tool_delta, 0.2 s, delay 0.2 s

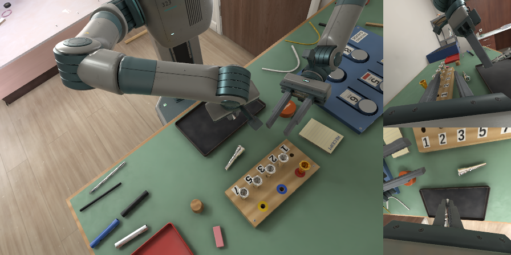R 17 648 404, 1 94 33, -91 14 -39, 10. L 142 631 337, -63 14 -77, -73 23 64, 44. Camera 735, -15 86 49, 99 17 0

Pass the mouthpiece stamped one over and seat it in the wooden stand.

R520484463516473521490 L535546469494516528500
